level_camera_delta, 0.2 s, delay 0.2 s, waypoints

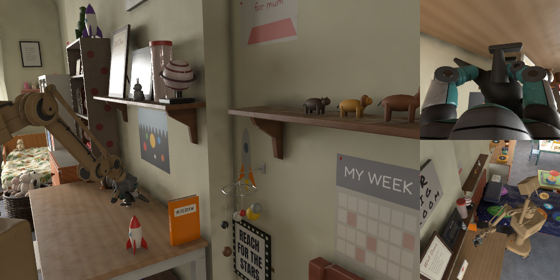R -378 501 1428, 22 79 57, -71 -28 65, 51, tips 0 -33 117, 33 19 119, -32 18 118. Camera 1391, -1 18 98, 100 4 0

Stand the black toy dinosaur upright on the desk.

R500540499501501500485t500500500i493496497m507496497
